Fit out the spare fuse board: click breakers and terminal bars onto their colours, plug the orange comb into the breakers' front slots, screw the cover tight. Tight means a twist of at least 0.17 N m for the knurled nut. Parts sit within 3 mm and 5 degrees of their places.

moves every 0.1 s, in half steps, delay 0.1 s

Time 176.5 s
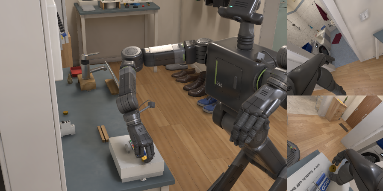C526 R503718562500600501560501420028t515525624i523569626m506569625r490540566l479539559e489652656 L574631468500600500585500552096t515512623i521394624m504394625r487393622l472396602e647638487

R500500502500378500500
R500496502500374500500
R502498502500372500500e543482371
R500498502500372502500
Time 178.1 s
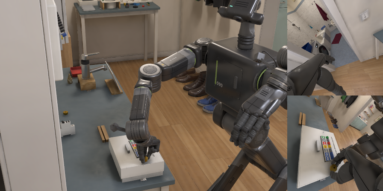C526 R503720561500600500545500589017t514530624i524563625m506563625r490540562l479539556e508655610 L574631468500600500585500552096t515512623i521394624m504394625r487393622l472396602e647638487

R501498504498624500500t502516495i498490497m499492497r500500497l500500498
R501498504500628500500t503519494l500500498
R501498504500628500500t503521494i499489497m500491497r500501497l500501498e445516605
R501498504498628500500t504522492i498488496l500501498
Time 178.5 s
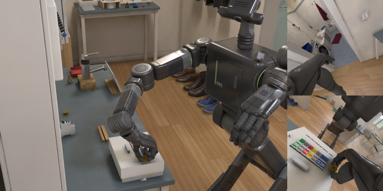C526 R503720562499600501599501514016t514531624i524562625m506562624r490540559l479540553e498659627 L573631468500600500585500552096t515512623i521394624m504394625r487393622l472396602e647638487

R501498504498628500500e455508628
R501498504498626498500t504519494i498490497r499501499l500501499
R501498504498616498500t504517495i498491497m500492497l500501499e476488606
R503498504498604500500t504515495m500493497r500501499e481468580
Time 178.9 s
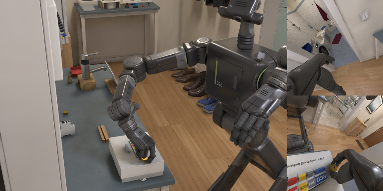C526 R503720562500600501576501435016t514531624i524562625m506562625r490541557l478541552e491660650 L573631468500600500585500552096t515512623i521394624m504394625r487393622l472396602e647638487

R503498504498590500500t504513496i499492497m500494497r500501499l500501499e486454559
R503498504498574500500t503512497i499492498m500494498
R503498504498564500500t503514496r500502499
R503498504498562502500t503517495i498490497m499492497e495456509
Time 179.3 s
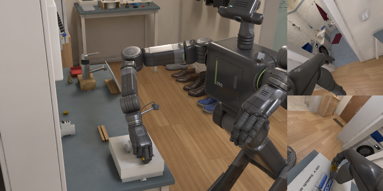C526 R503720562501600501529501404017t515530624i524562626m507563625r490542556l478542551e489651659 L573631468500600501585500552096t515512623i521394624m504394625r487393622l472396602e647638487

R503500504500562502500t503516495i498491497m499493497
R503500504500564500500t503514496
R503500504500564500500t503513496i499492497
R503500504500566500500m500494498
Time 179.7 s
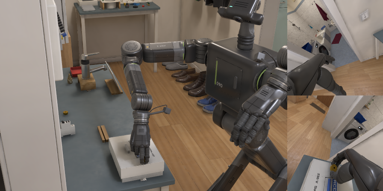C526 R503720562501600501486501401017t515531624i524562625m506562625r490543556l478542551e489648659 L574631468500600500585500552096t515512623i521394624m504394625r487393622l472396602e647638487

R503498504500580500500t503514496e504530477
R502498502500596500500t503516495i498491497m500493497
R504498501500612502500t503517495i498490497m500492497e512536429
R502498502500622502500
